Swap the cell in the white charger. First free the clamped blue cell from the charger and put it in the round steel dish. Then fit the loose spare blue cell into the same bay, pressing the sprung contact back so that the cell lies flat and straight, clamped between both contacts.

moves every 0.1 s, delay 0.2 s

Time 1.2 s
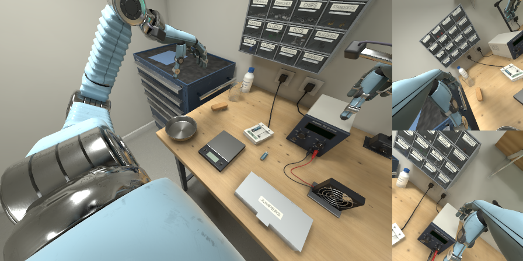C548 R606550323500600500574500568108t516523626i525655627m507655627r489656622l472656603e609534234 L497550375500600500426500433108t516477626i525345627m506345627r489344622l472344603e424559329

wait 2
Lr500512503l500503502
Lr499547501l502530515
Li501500500r500578477l507571508
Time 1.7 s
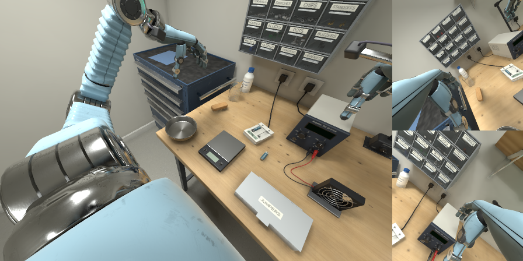C548 R606550323500600500574500568108t516523626i525655627m507655627r489656622l472656603e609534234 L497550375500600500426500433108t516477626i525345627m506345627r489345623l472344603e424559329

Lr502573450l509586472
Lr502540454l504556448
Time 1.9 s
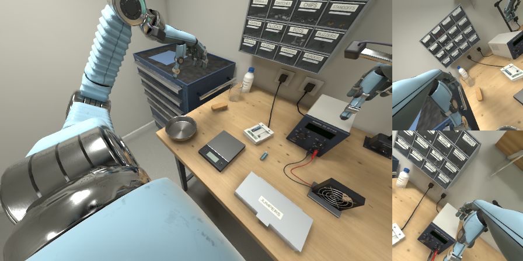C548 R606550323500600500574500568108t516523626i525655627m507655627r489656622l472656603e609534234 L497550375500600500426500433108t516477626i525345627m506345627r488379625l473365615e424559329

Lr501511478l502520459
Lr501501496l500502481
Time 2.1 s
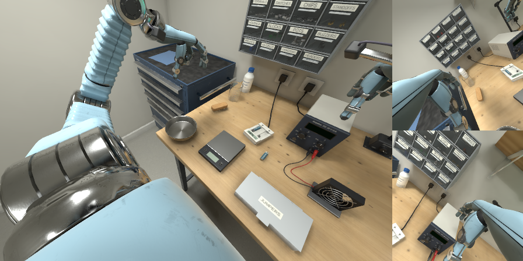C548 R606550323500600500574500568108t516523626i525655627m507655627r489656622l472656603e609534234 L497550375500600500426500433108t516477626i526345627m506345627r489432588l479432596e424559329

Lt500501499r500501497l501501493
Lt500500499r500501497l501499496
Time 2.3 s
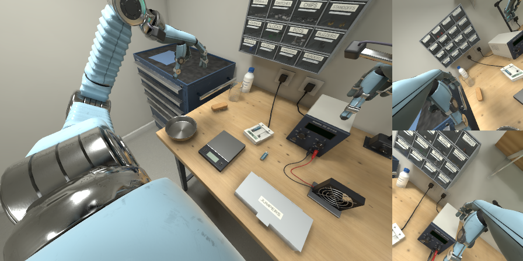C548 R606550323500600500574500568108t516523626i525655627m507655627r489656622l472656603e609534234 L497550375500600500426500433108t516477627i526345627m506345627r490436576l479439569e424559329

L502501499500502500500t500493501i500510500m500509500r500501496l501500497
L508504498500508500500t500491502i500512500m500512500
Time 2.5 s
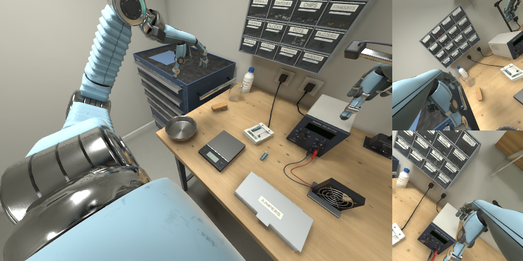C548 R606550323500600500574500568108t516523626i525655627m507655627r489656622l472656603e609534234 L497550375500600500426500433108t516477626i526345627m506345627r490436575l479439565e424559329

L515507496500514500500t500489500i500512500m500512500
L522510495500517501500t500488500i500512500m500512500
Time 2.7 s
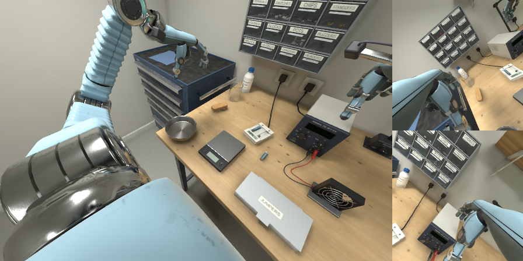C548 R606550324500600500574500568108t516523626i525655627m507655627r489656622l472656603e609534234 L498550375500600500424500435105t516473627i526351628m506350627r490437573l479439563e424559329

L526513493499518501500t500490500i500512500m500512500
L530514492499519500500i500512500m500512500
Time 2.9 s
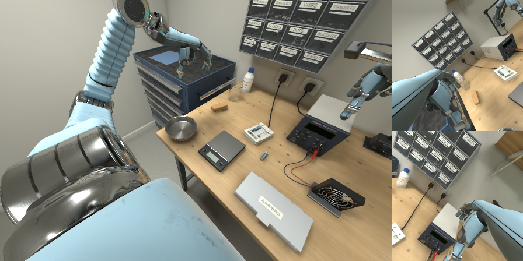C548 R606550324500600500574500568108t516523626i525655627m507655627r489656622l472656603e609534234 L502552374499600500417499444090t516465628i526359627m506358627r491437572l479439562e425560330

L532515492500521500500t500496498i500512500m500512500
L533516492500523501500t500496498i500512500m500512500
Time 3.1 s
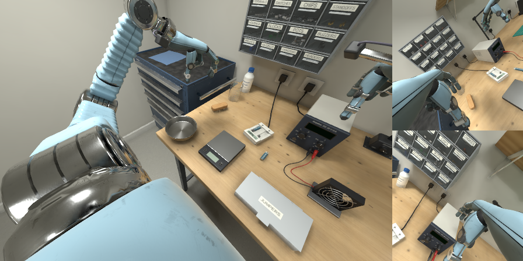C548 R606550324500600500574500568108t516523626i525655627m507655627r489656622l472656603e609534234 L508555372498600499410498456078t516461630i526367627m506366627r491437572l479439562e428560331

L533516491500523500500t500493500i500505500m500505500
L533516491500524500500t500488500i500504500m500505500
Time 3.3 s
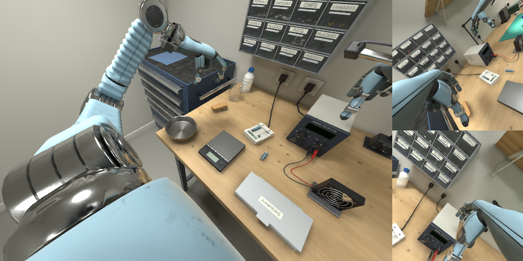C548 R606550324500600500574500568108t516523626i525655627m507655627r489656622l472656603e609534234 L515559371497600500404497472067t516458628i526375627m506374627r491437572l479439562e431561333

L534516491500524501500t500488500
L534516491500525501500t500495500i500501500m500501500
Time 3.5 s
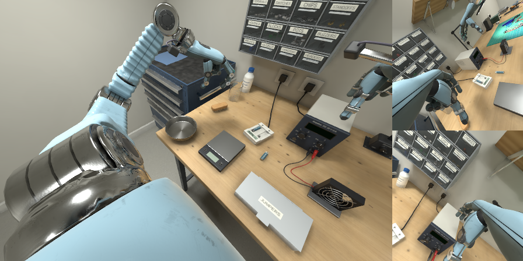C548 R606550324500600500574500568108t516523626i525655627m507655627r489656622l472656603e608534234 L522562369497600500401497489059t516454628i526379627m506378627r491437572l479439562e436561336

L533516491500525500500t500495500i499505499m500505499r500500497l501500499
L533516491501524500500t500498500i500501500m501500500r500500499l501500500
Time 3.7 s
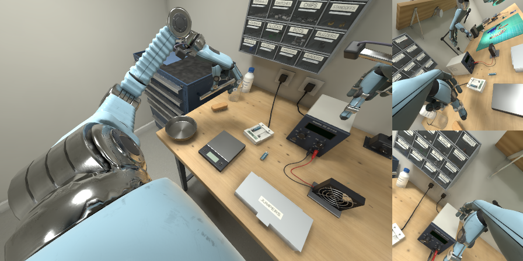C548 R606550324500600500574500568108t516523626i525655627m507655627r489656622l472656603e609534234 L529566367495600500400495508048t516445628i526381627m506381627r491437572l479439562e443561339

L533516492501524500500t500493500i500504500m500504500r500500498l501500499
L533515492501524501500t500498500i500498501m500498501r500500501l500500501
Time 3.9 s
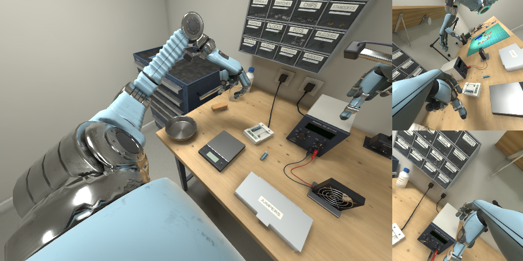C548 R606550324500600500574500567108t516523626i525655627m507655627r489656622l472656603e608534234 L537570365495600501404495527045t516444628i525383627m506383627r491437571l480439562e451561342

L533515491501523501500t500499499i500498500
L533516491501521500500m500498500
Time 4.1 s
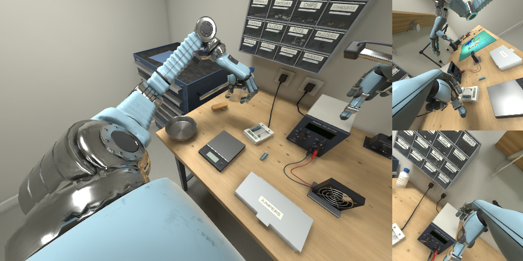C548 R606550324500600500574500568108t516523626i525655627m507655627r489656622l472656603e609534234 L544573363495600502410495544041t516441628i525384627m507383627r491437571l480439561e460561344

L532516491501520500500
L532516492501519500500
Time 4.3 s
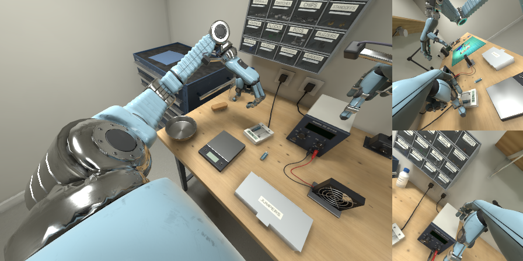C548 R606550324500600500574500567108t516523626i525655627m507655627r489656622l472656603e608534234 L551577361495600504419494559043t516441627i525382627m507381628r491437572l479439562e471560345

L532516492501518500500t500501500
L532517492501516500500
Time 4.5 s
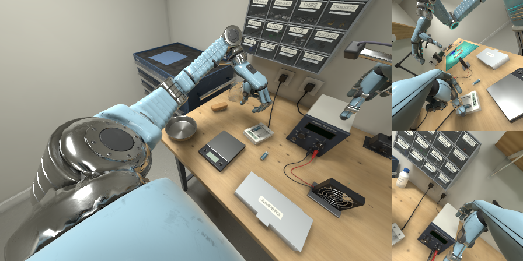C548 R606550324500600500574500568108t516523626i525655627m507655627r489656622l472656603e608534234 L558581360495600505429493570042t516439627i525381627m507381627r491437572l479439562e481559345

L529517492501513500500
L524518493
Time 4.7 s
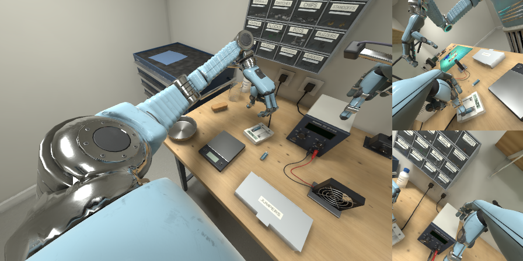C548 R606550324500600500574500568108t516523626i525655627m507655627r489656622l472656603e608534234 L565584358496600505440493579042t516440627i525381627m507381627r491437572l479439562e491557344

L518517495501502500500
L512514498
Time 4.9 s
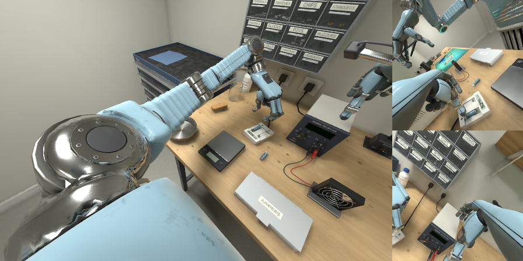C548 R606550324500600500574500568108t516523626i525655627m507655627r489656622l472656603e608534235 L571588356496600506447493584042t516440627i525381627m507381627r491437572l479439562e501554342

L507509499
R500499499 L503505499501499500500
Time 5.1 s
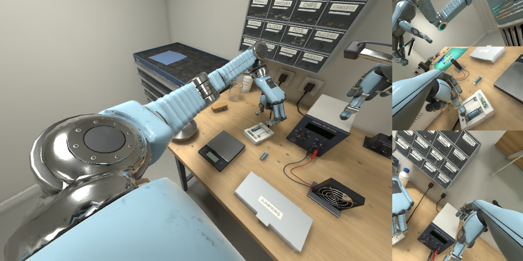C548 R606550324500600500574500568108t516523626i525655627m507655627r489656622l472656603e608534234 L575592355496600506447493585042t516440627i525381627m507381627r491437572l479439562e505553340

hold
hold
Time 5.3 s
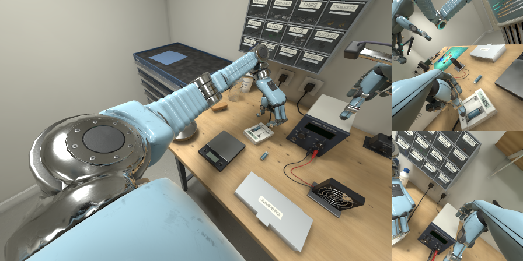C548 R606550324500600500574500568108t516523626i525655627m507655627r489656622l472656603e608534235 L576594355496600506447492585042t516440627i525381627m507381627r491437572l479439562e507553339

hold
L500509501
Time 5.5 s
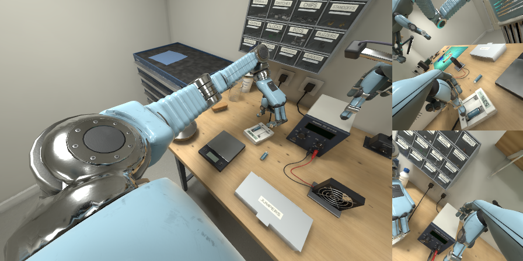C548 R606550324500600500574500568108t516523626i525655627m507655627r489656622l472656603e608534234 L576594355496600507447492584042t516440627i525381627m507381627r491437572l479439562e507553339

L500520501
L501526501
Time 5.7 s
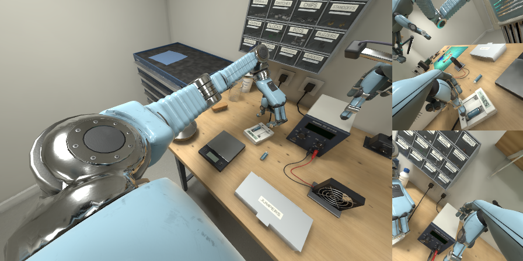C548 R606550323500600500574500568108t516523626i525655627m507655627r489656622l472656603e608534234 L576594355496600507447492584042t516440627i525381627m507381627r491437572l479439562e507554339

L501526501
L500523500
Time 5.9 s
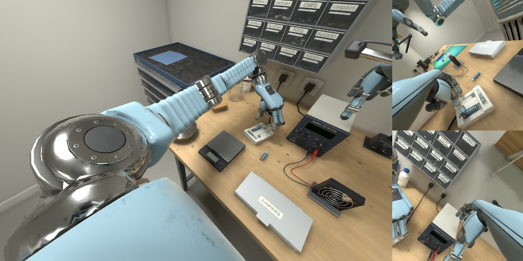C548 R606550323500600500574500568108t516523626i525655627m507655627r489656622l472656603e608534234 L576600356496600507447492584042t516440627i525381627m507381627r491437572l479439562e507555339

L500519500
R499500500 L500512499
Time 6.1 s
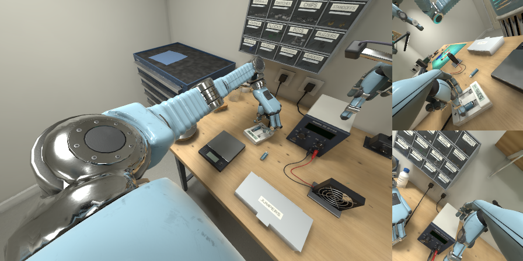C548 R606550323500600500574500568108t516523626i525655627m507655627r489656622l472656603e608534234 L576605356496600507447492584042t516440627i525381627m507381627r491437572l479439562e509556338

L500507499
L500503500
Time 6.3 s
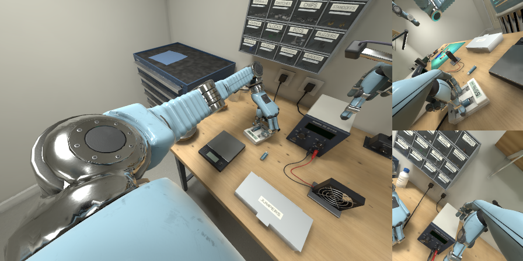C548 R606550323500600500574500568108t516523626i525655627m507655627r489656622l472656603e609534234 L576609356496600507447492584042t516440627i525381627m507381627r491437572l479439562e510557337

hold
hold
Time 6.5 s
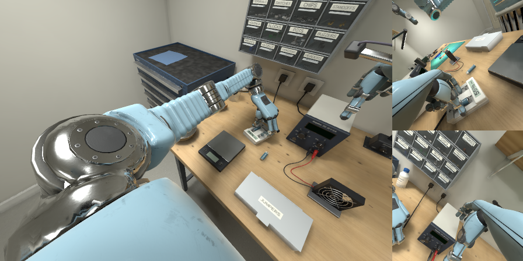C548 R606550323500600500574500568108t516523626i525655627m507655627r489656622l472656603e608534234 L576610356496600507447492584042t516440627i525381627m507381627r491437572l479439562e510558337

L500502500
hold
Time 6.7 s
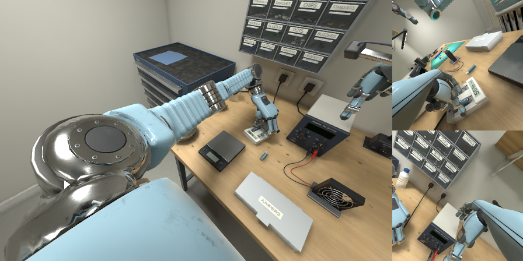C548 R606550324500600500574500568108t516523626i525655627m507655627r489656622l472656603e608534235 L577610356496600507447492584042t516440627i525381627m507381627r491437572l479439562e510557336

L500503500i500500501
hold
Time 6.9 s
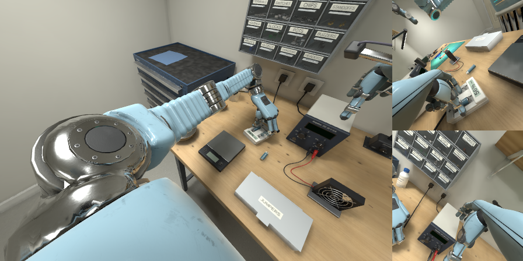C548 R606550324500600500574500568108t516523626i525655627m507655627r489656622l472656603e609534235 L577610356496600507447492584042t516440627i525381627m507381627r491437572l479439562e510557337

hold
Lt500495499i500505500m500505500
L500503499
L501503499t500495499i500505500m500505500
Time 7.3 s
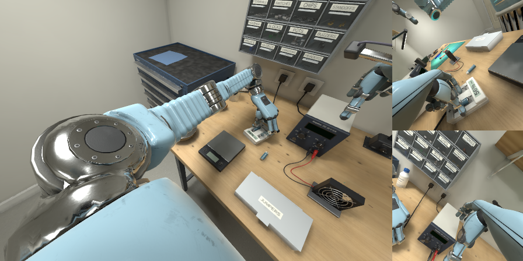C548 R606550324500600500574500568108t516523626i525655627m507655627r489656622l472656603e609534235 L577610356496600507447492584042t516440627i526382627m507381627r491437572l479439562e511557336

L501502499501500501500t500499500i500505501m500498500
L501502499501501501500i500505500
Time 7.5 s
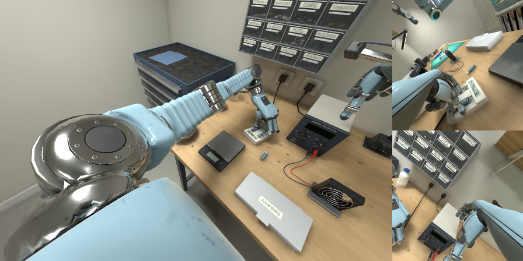C548 R606550324500600500574500568108t516523626i525655627m507655627r489656622l472656603e608534235 L577610355496600507447492584035t517436627i526385627m507384627r491437572l479439562e510557336

L501502499t500496500i500501500m500502500r500500498l501500499
L501502498r500500497l501500498
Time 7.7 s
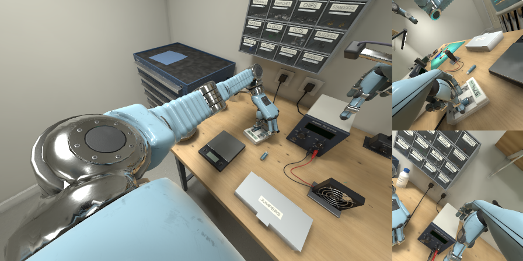C548 R606550324500600500574500568108t516523626i525655627m507655627r489656622l472656603e609534235 L577610355496600507447492584032t517435627i526387627m507385627r491437572l479439562e511557336

L501502498502500500500r500500497l501500497
L501502498503500501500r500500497
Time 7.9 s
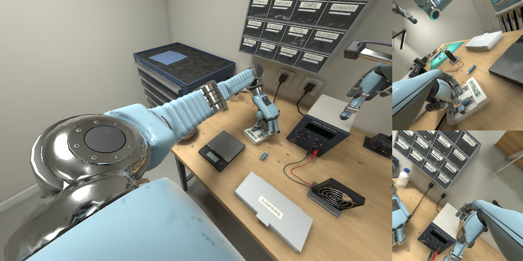C548 R606550324500600500574500568108t516523626i525655627m507655627r489656622l472656603e609534235 L577610355496600507447492585032t517435627i526388627m507385627r491437572l479439562e511557336

L501501498505500503500r499499497
L501501497506500504500l500500499
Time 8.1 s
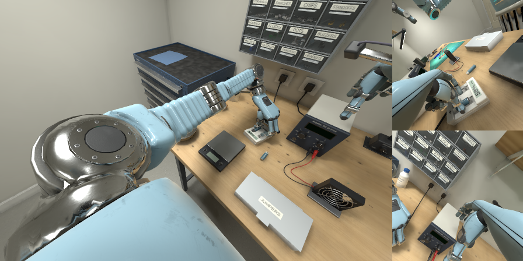C548 R606550324500600500574500568108t516523626i525655627m507655627r489656622l472656603e609534235 L578610355496600508448491585031t517434627i526387627m507386627r491438570l479439560e510558336

L501501497507500504500
L502502497507500504500
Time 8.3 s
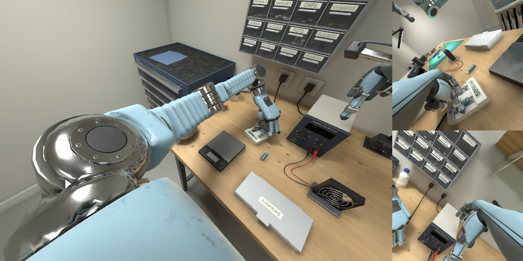C548 R606550324500600500574500568108t516523626i525655627m507655627r489656622l472656603e609534235 L578610355494599512448487584031t517434627i526387627m507386627r491438568l479439559e509559336

L502502496507500504500t500495499i500503500m500503500r500500499
L502502496508500504500
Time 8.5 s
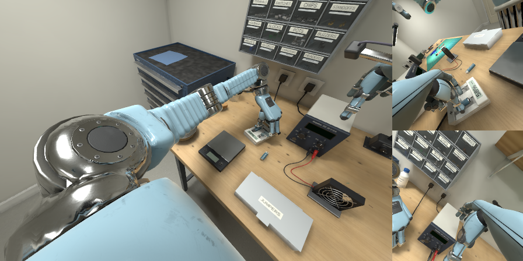C548 R606550323500600500574500568108t516523626i525655627m507655627r489656622l472656603e609534234 L578610354492598517448482583030t517433627i526387627m507387626r490437567l479439559e508560337

L501503497507500504500t500497499
L501502498504500503500t500500501i500499500m500499500
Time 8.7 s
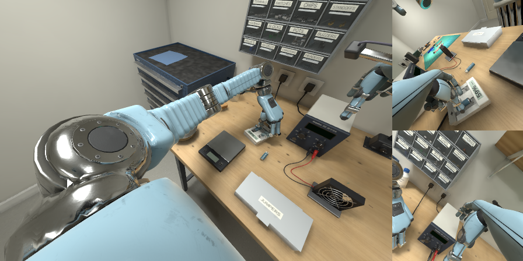C548 R606550323500600500574500567108t516523626i525655627m507655627r489656622l472656603e609534235 L578609354489597522449476582028t517433627i526388627m507388626r490437567l479439559e508560337

L500501500t500503500i500496500m500497500r500500501
L499500501498500500500t500505501i500494500m500494501
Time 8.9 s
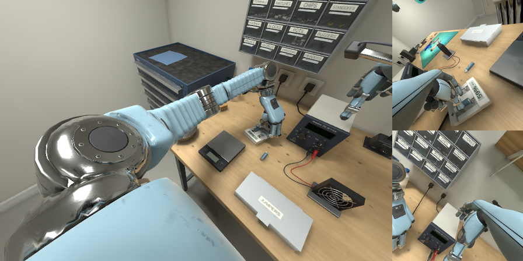C548 R606550323500600500574500568108t516523626i525655627m507655627r489656622l472656603e609534235 L578609353487595527449470581025t517431626i526390627m507390626r491437567l479439559e507561337

L498499502496500498500t500505500m500494501
L498500502493500496500
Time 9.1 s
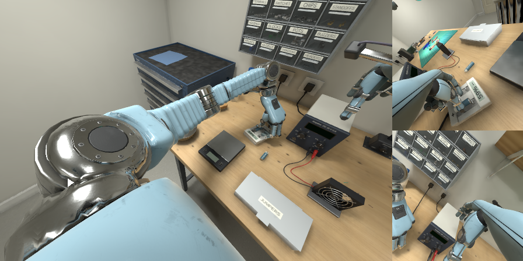C548 R606550324500600500574500568108t516523626i525655627m507655627r489656622l472656603e609534235 L578609353486595528450469581027t517432627i526389627m507389626r491437567l479439559e507561337

L498501503490500495500r500499499
L498504504489500494500
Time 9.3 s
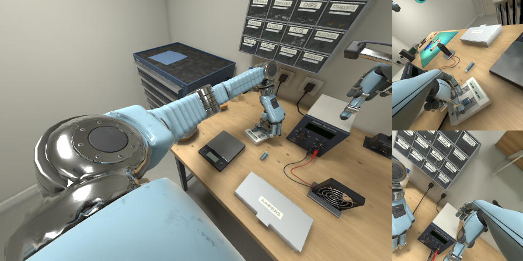C548 R606550324500600500574500568108t516523626i525655627m507655627r489656622l472656603e608534234 L578609354487596525449472582034t517436627i526385627m507386626r491438568l479439559e507560337

L498505504490500494500t499495500i500505501m500504501r500499504l501500504
L498504501494500497500
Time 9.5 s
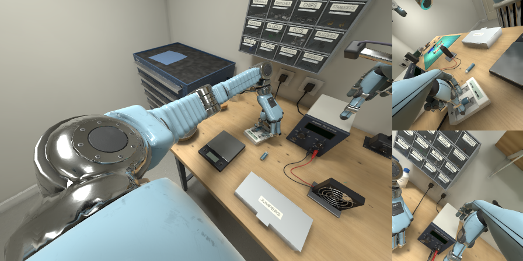C548 R606550324500600500574500568108t516523626i525655627m507655627r489656622l472656603e608534235 L578609354491598518448480583037t517437627i526384627m507384626r491437568l479439559e508560337

L500502499499500500500t500496499i500505500m500505500
L500502499503500502500t500496501i500505500m500499500
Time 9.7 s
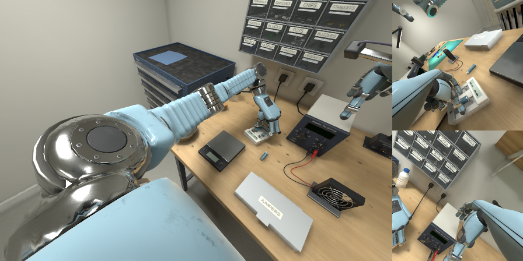C548 R606550324500600500574500568108t516523626i525655627m507655627r489656622l472656603e608534235 L578610355496599510448490585035t517436627i526385627m507385627r491437568l479439560e510558336

L501501498505500503500t500498501i500505500
L501501497507500504500t500499500i499500500m500500501
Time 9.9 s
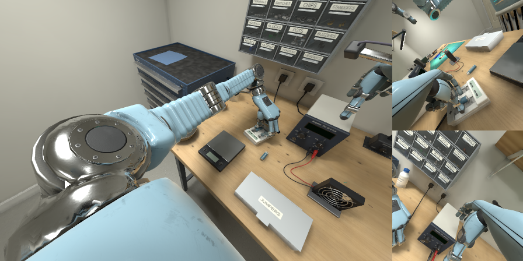C548 R606550324500600500574500568108t516523626i525655627m507655627r489656622l472656603e608534235 L578610354496600508448492585028t516433627i526388628m507387627r491437571l479439562e510558336

L501501497507500504500t500497498i499501499m500502500r500500498l501500499
L501501497505500503500r500500497l501500497
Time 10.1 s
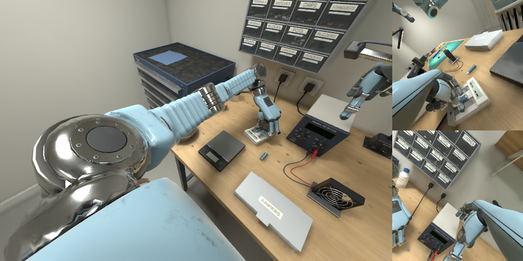C548 R606550324500600500574500568108t516523626i525655627m507655627r489656622l472656603e609534235 L578610354495599511448488584024t516430628i526390627m507388626r491437572l479439563e510559336

L501502497t500496501i500502500r499501496l501500497
L501502498t500497501i500502500m500501501r499500496l501500497
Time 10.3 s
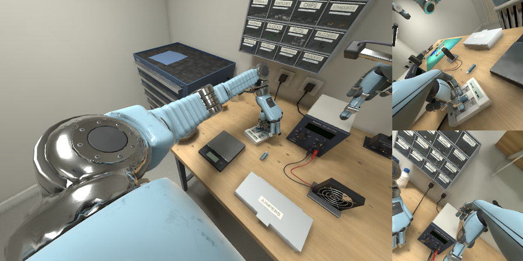C548 R606550324500600500574500568108t516523626i525655627m507655627r489656622l472656603e609534235 L578610354492598516448482584024t516430627i525390627m507389626r491437571l479439562e508560336

L501502498499500500500t500498500i500502500m500501501r500500496l500500497
L501501498497500499500t500494497i500507500m500506501l501500497
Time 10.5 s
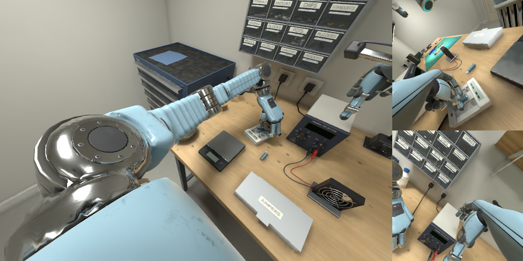C548 R606550324500600500574500568108t516523626i525655627m507655627r489656622l472656603e608534235 L579610353491598518448480583019t516427627i525391627m507391626r491437569l480439560e508561336

L500501499497500498500t500494497r500500497
L500501499498500499500t500495498i500506500m500504500l501500498
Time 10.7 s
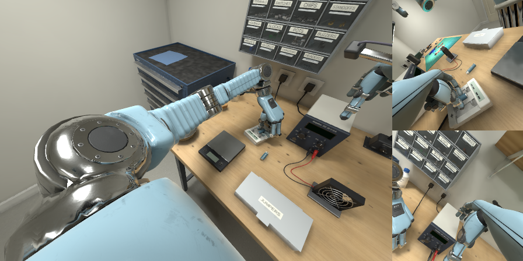C548 R606550324500600500574500568108t516523626i525655627m507655627r489656622l472656603e609534235 L579610353491598517448481584015t516425627i525393627m507393626r491437567l479439558e509561336

L499501500t501495498r499499498
Lt501494498i499504499m500504499r499499498
